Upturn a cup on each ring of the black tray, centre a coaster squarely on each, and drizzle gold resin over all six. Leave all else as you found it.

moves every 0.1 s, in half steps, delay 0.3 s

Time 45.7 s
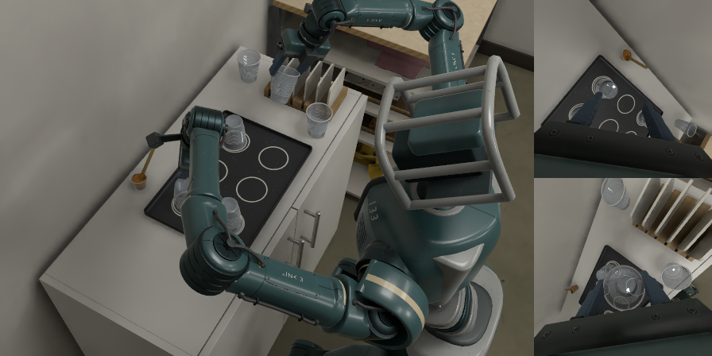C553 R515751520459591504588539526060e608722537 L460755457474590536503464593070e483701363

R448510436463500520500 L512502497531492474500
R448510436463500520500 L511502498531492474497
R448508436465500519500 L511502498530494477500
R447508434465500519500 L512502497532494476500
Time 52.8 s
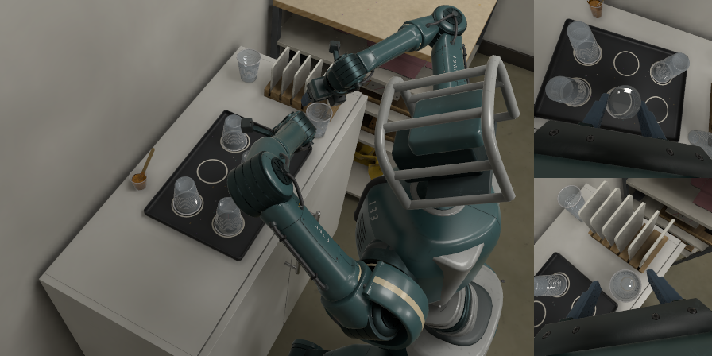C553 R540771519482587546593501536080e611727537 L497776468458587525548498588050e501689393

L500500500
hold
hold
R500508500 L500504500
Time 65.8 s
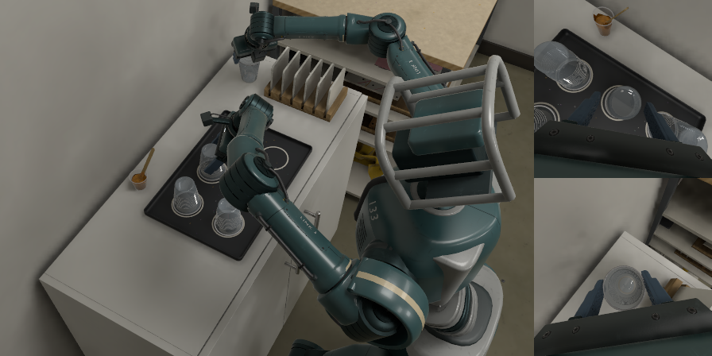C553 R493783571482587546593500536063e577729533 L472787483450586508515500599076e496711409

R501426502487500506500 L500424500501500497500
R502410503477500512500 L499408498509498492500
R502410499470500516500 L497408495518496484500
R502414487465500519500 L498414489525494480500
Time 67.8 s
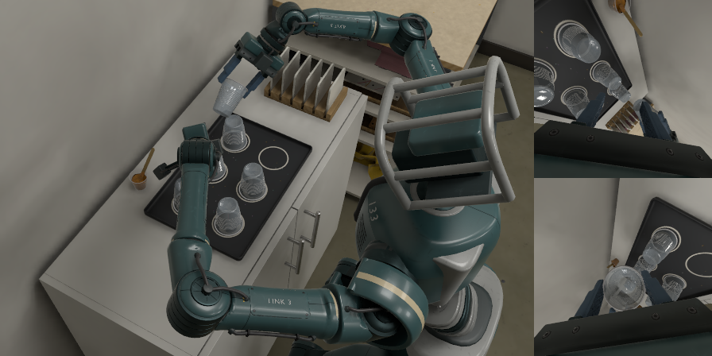C553 R483754508435566462572569498063e592733537 L470756465498569572474430567061e477716351

R483508405467500518500 L498502473532494476500
R488504427476500515500 L500504477529496475500
R493504450486500508500 L499504479527494476500
R494502475 L499500487519496486500
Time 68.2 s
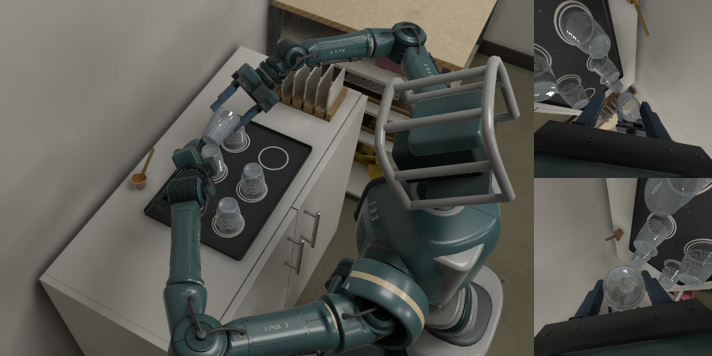C553 R479756484427544447562576478063e590739537 L469757459505551586457423548061e477727338

R498500489498498501500 L499500491508498495500
R499500498
hold
hold
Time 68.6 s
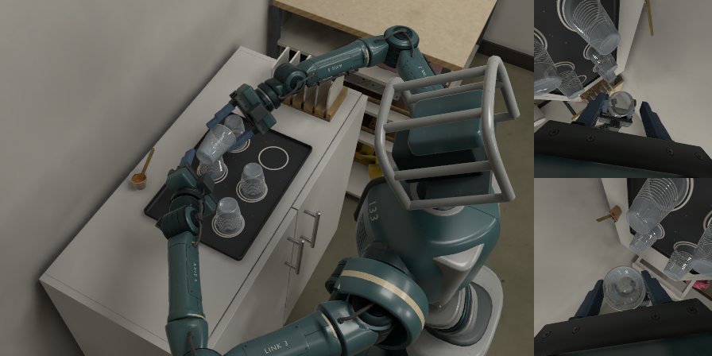C553 R478757473425532443557576469063e587741537 L469757455508533594444423532061e479738330

hold
L504500510
L510500520500500500497
L519498535
L527500547500500500497
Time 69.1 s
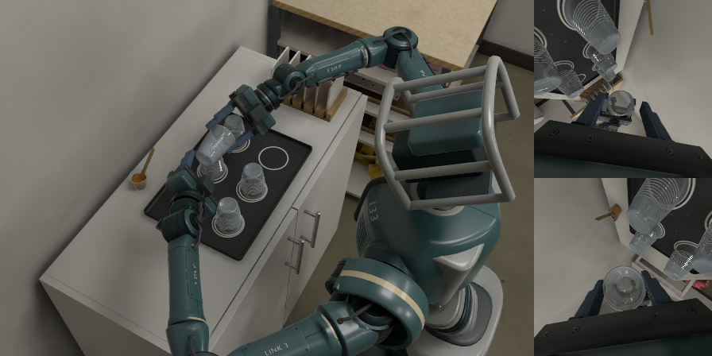C553 R477757473425532442557576469063e587742537 L469757455508532594444423531061e479738329

L524500542
L514500527
L507500512
hold
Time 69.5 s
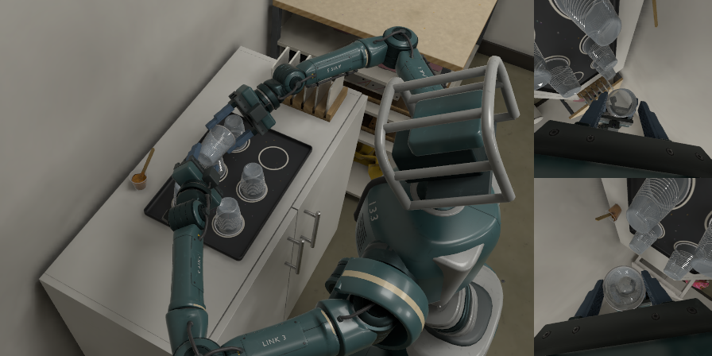C553 R477757473425532442557576469063e587742537 L473757461508532594444423531055e477735335

hold
L499500498500500500497
L499500498500500500496
L500500500
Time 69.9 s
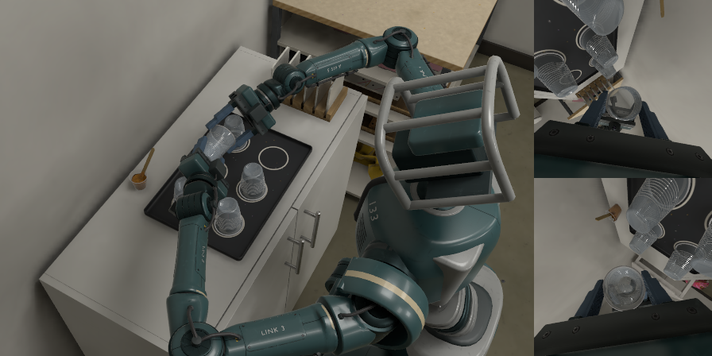C553 R477757473425532442557576469063e587742537 L475757465508532594444423531055e476732339

L500500500500500500497
hold
R500500500500502500497 L500500500500500500496
R500500500500502500518 L500500500500500500509
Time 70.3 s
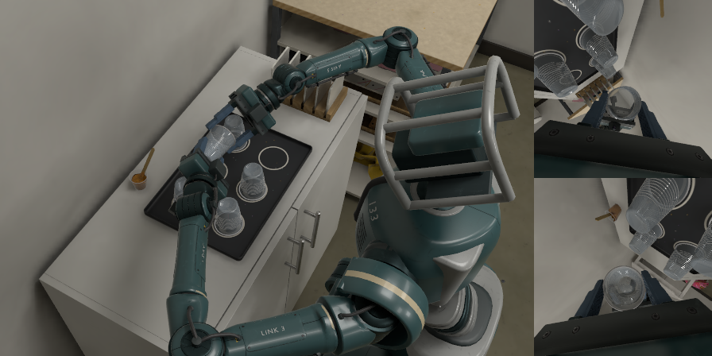C553 R477757473425532442557576469063e587742537 L475757465508532594444423531052e476732339

hold
L500500500500500500497
L500500500500500500509
R501500502
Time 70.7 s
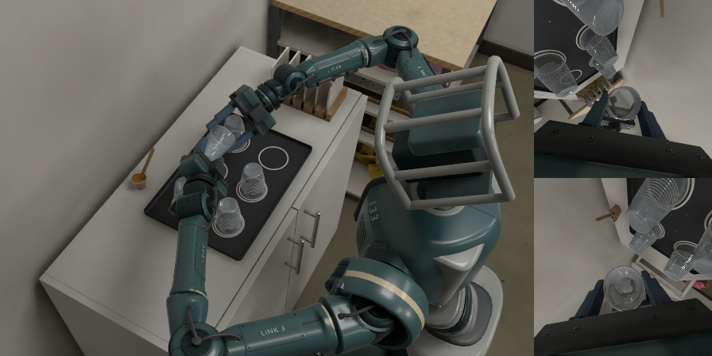C553 R478757473425532443556576469066e587741537 L475757465508532594444423531050e476732339

R506500510 L498500497
R513500520 L496500490498500501500
R520498537506498501500 L494500487495504508500
R528496549513496499500 L494498487489508516500
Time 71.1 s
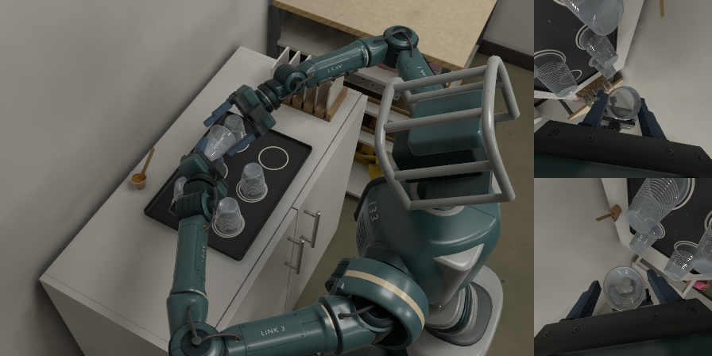C553 R478757473425532443556576469080e587741537 L475757465508532594444423531050e476732339

R531492549525496499500 L504498500481512523500
R531490539534494498530 L520498513479516527500
R540488541539492499500 L532498525478516530500
R549486549539492499500 L539498532477516531500
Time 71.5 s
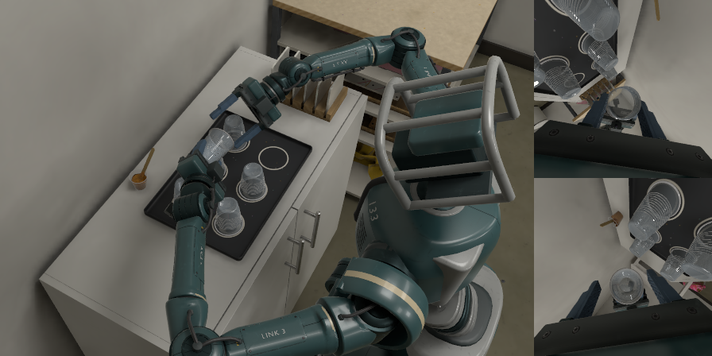C553 R481757480425535443557578473080e593743538 L473757462509536593449421535051e476732337

R560486555539494499500 L543498535477516531500
R565486559539494499500 L543498535477516531500
R566488560541494498500 L543498535478514530500
R566488560541492498500 L544498536478514530500
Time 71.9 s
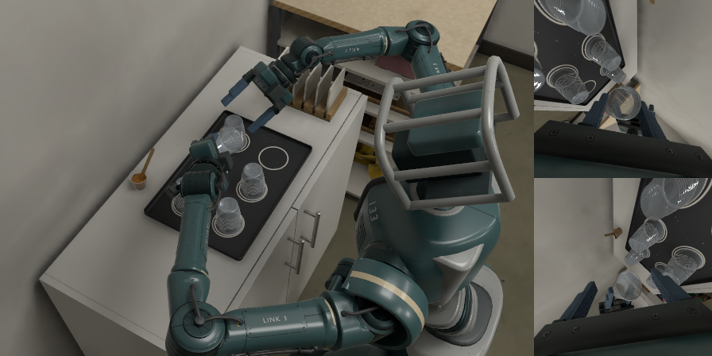C553 R490754489428549451558582497099e600738539 L479757467510552585471420552051e476722346

R565488559539492499500 L544498536478516530500e524442572
R564488557538494497500 L543498535477516531500e528446572
R565488556538494497500 L543498535477516531500
R566488558539494499500 L544498534478516530500
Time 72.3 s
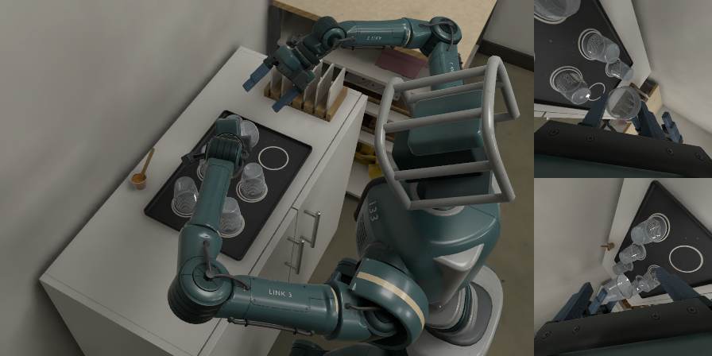C553 R503752502430562465558578524110e613736538 L488756475505567574495426567051e478711360

R565490556539492499500 L544500534478516530500
R565488556541492498500 L545500535478516530500
R564488554540494496500 L544500536478516530500
R564490554538494497500 L543500535478516530500
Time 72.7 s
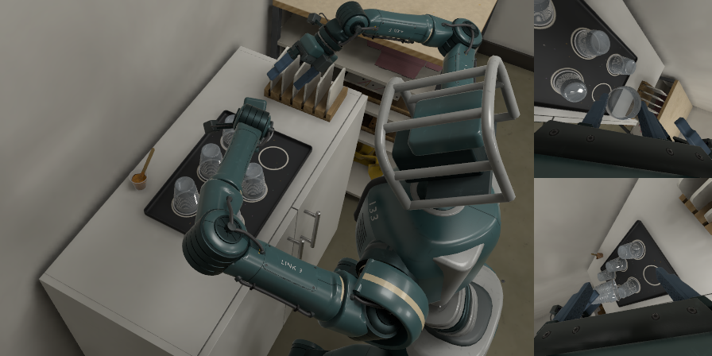C553 R517749514432570481557568547110e625735536 L497756482497578562518439577051e484701375

R566492553539494499500 L538510531478516530500
R566492553539494499500 L532522525478516530500
R566492553539494499500 L519546516480516532500
R562494551538494497500 L509566506480514532500
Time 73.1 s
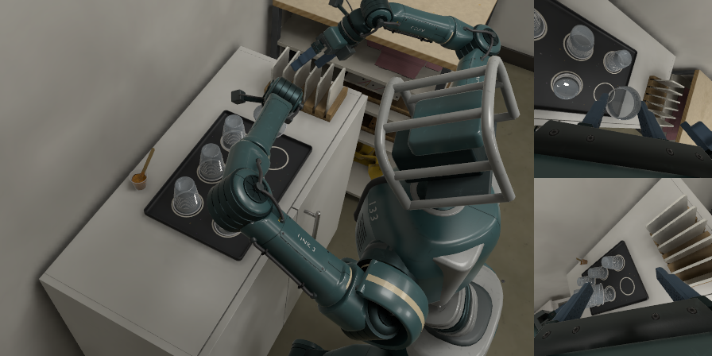C553 R531747525433574499554550568110e636737533 L506756489486586549539459582051e494695391

R555494543538494497500e545522470 L504578502478514530500e522508528
R547494537536494497500 L501578502479514527500e534518552
R532496525523496500500 L501564502486510518500e528516541
R519498516510498501500 L501544502492506510500
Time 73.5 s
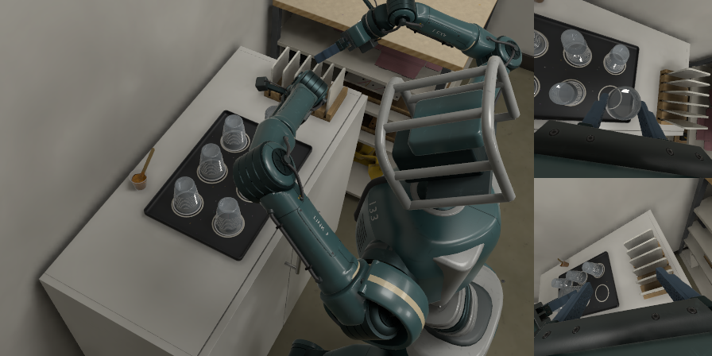C553 R544745537433572518551528581110e648740526 L511764493471588538555483582051e504695404

R509498506 L500522500
hold
hold
hold
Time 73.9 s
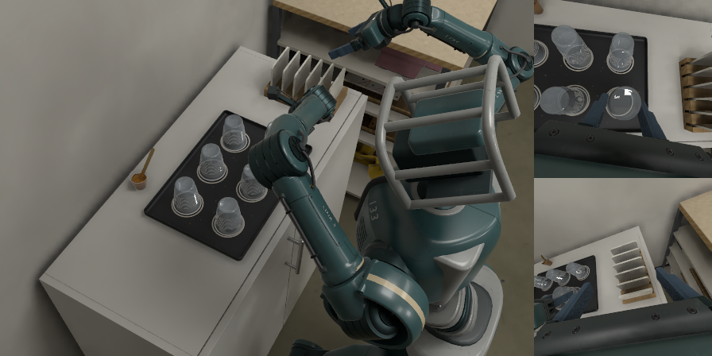C553 R552745542433568528549512586110e654744522 L511777493461587531563500578051e509698412

L500504500
L498512501
L498526501e491520508
L498536501e483534511
L499538503e484536512
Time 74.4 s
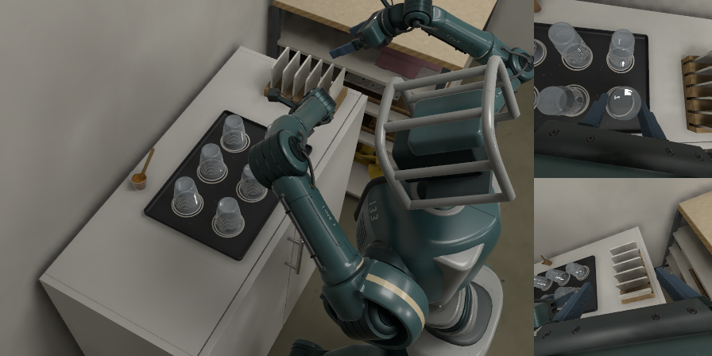C553 R552744543433568529549512586110e655744521 L511779493461587531563500578051e509699413

L499532503e487530510
L498520501e487524506
L500510500501500502525e487520501
L498506501500500500500
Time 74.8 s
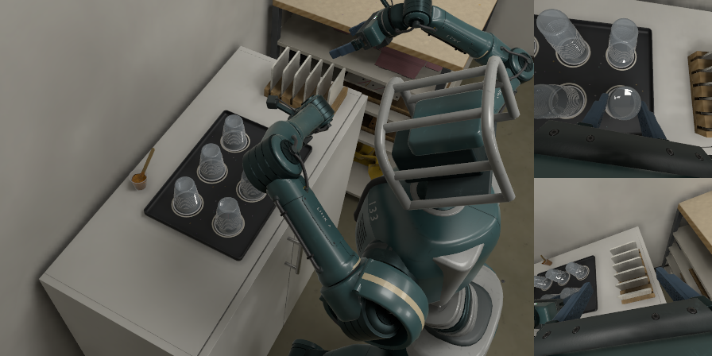C553 R552744543433568528549512586110e654744521 L511785494461587531563500578051e506705415

hold
hold
hold
hold
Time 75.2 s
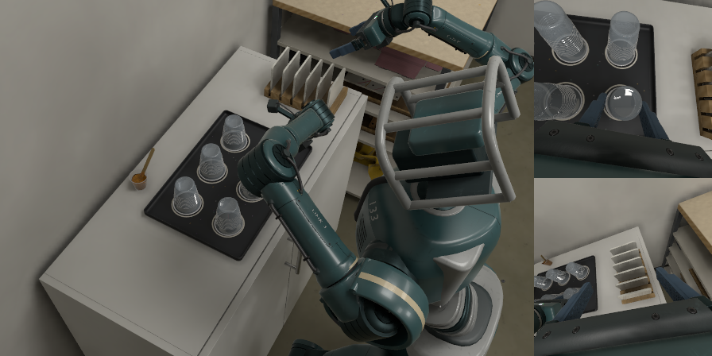C553 R552744543433568528549512586110e655744521 L511788494461587531563500578060e504709415

R500500500502500499500 L500498500
R499500498511498498500 L500490500
R500500496518496498500 L500476500
R501500497518496498500 L499450498
R501498497514498500500 L499424498
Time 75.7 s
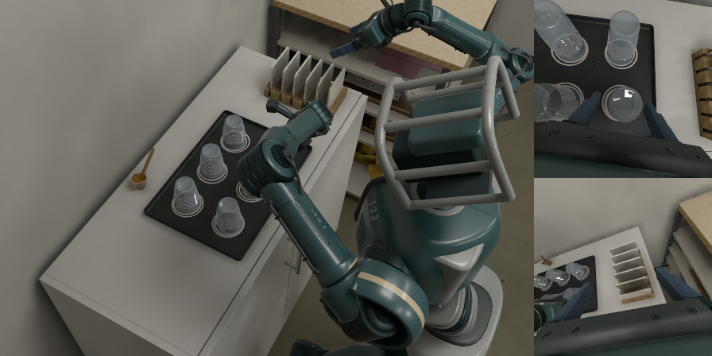C553 R552744543433568529549512586110e654744521 L511788494461587531563500578076e504709415

L495408492
R499500498503500501500 L487408480
L474410458
R500500500 L460418440
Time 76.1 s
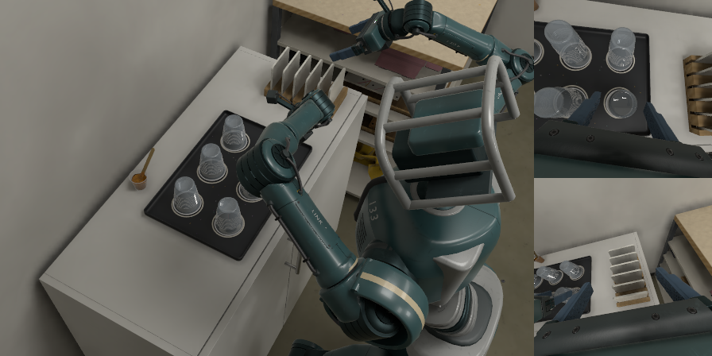C553 R552744542433565535547501588110e655744521 L511778494461587532563500578076e504704412

L451434425
L444454417e465472406
L442476414
L441492412
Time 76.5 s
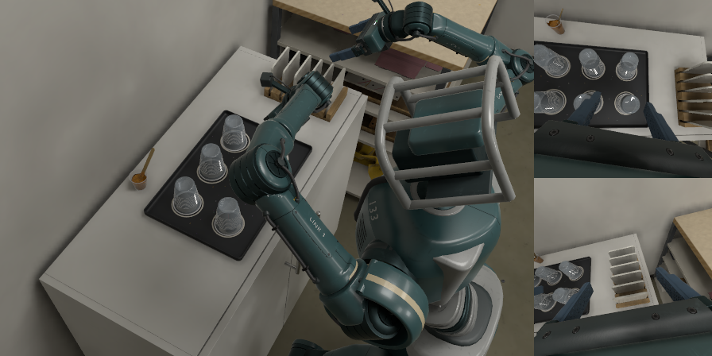C553 R552744542432564536547500588110e656744520 L506759486461587532563500578076e500696401

L440500410
L441502412
L441500412
L441500409e484514399
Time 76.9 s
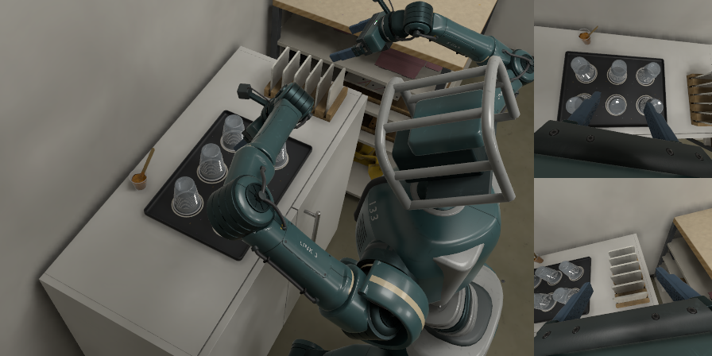C553 R552744542432564536547500588110e656744520 L494753468461587532563499578076e492692380

R500502500 L442500411
R500506500 L440500410
R500520500 L440500410
R500536500 L441500412
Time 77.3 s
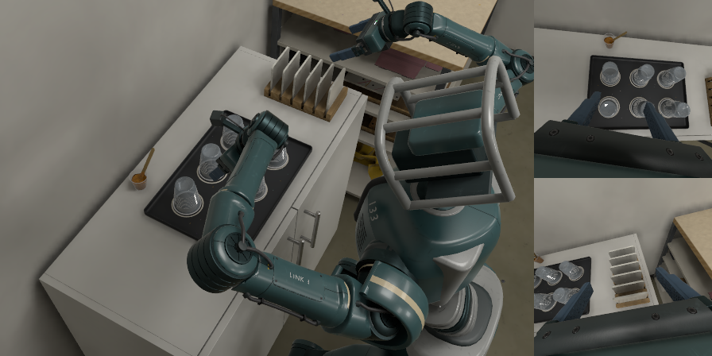C553 R552744542432564536547500588110e656744520 L481753449461587532563500578076e487695359

R502558499 L442500411e514536409
R500574500 L442500414
R501578502 L443498415
R502570499 L445500419
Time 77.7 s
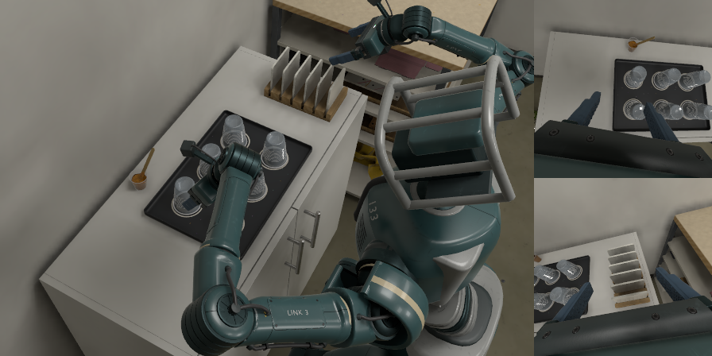C553 R552748542432564536547500588110e657745519 L469753430461587532563500578076e486703338

R502548499 L456502433
R500528500 L470502455
L482506476
R500504500 L494510490
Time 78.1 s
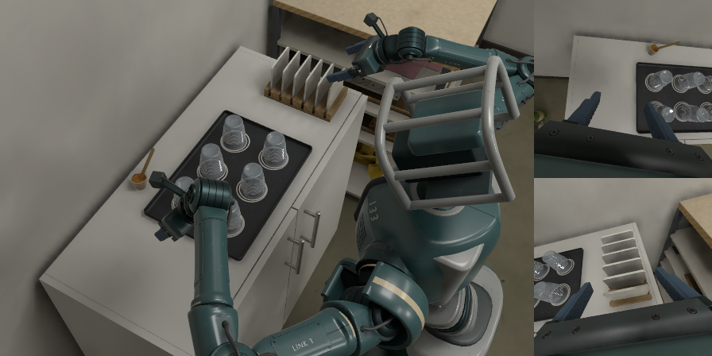C553 R552763542432564536547500588110e662745514 L457753412462587532563500578076e490712321

L499510498
L501506502
L501504502
L500502500
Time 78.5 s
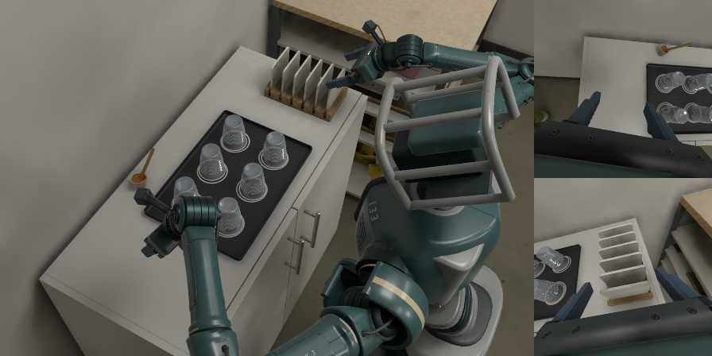C553 R552767542432564536547501588110e663745513 L453755406462587531563500578076e491716316

hold
hold
hold
R498508501e498506501
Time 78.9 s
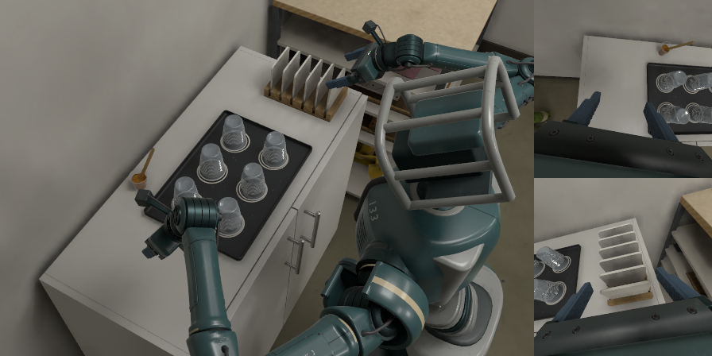C553 R552767542432564536547501588110e663745513 L453756406461587531563500578076e491716316

R498520501e496506500
R498540501
R500556500502500499500
R500566500
R500564500
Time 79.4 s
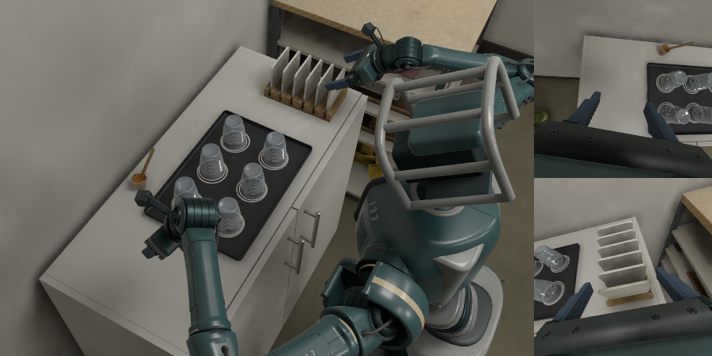C553 R552770542432564536547500588110e663746513 L453756406461587531563500578076e491717316

R500548500
R500528500
R500512500
hold
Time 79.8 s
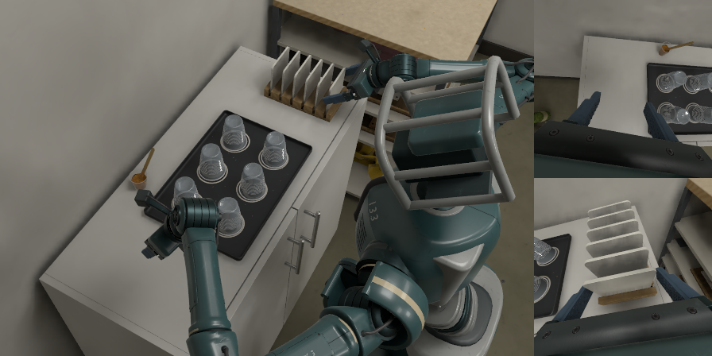C553 R552783542433564536547500588110e663745513 L453756406461587531563500578076e491716316

hold
R500500500500500500460
R500500500500500500460
R500500500500500500460
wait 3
R500500500500500500460
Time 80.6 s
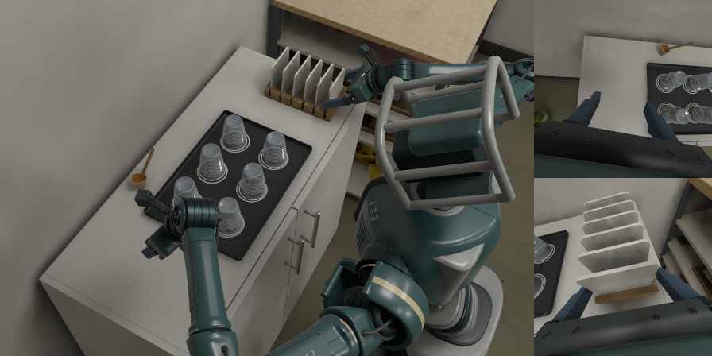C553 R552785542432564536547500588110e663744513 L453756406461587531563500578076e491716316

R500500500500500500490
R500498500500500500490
R500490500500500500490
R500476500
R500448500e497506499
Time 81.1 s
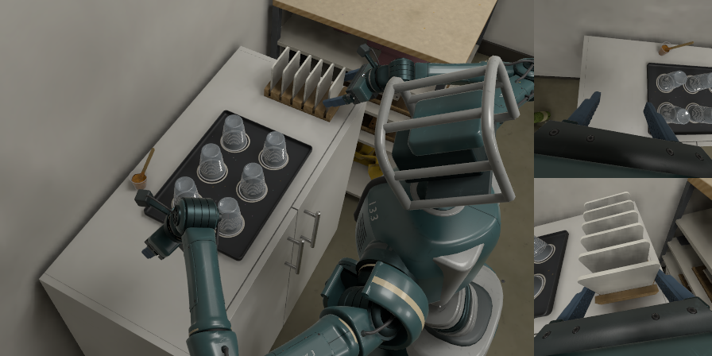C553 R552785542432564536547500588100e663744513 L453756406461587531563500578076e491716316

R500424500496502500500e495510503
R500408500486510497500
R497408499477518493500
R489412490471522492500
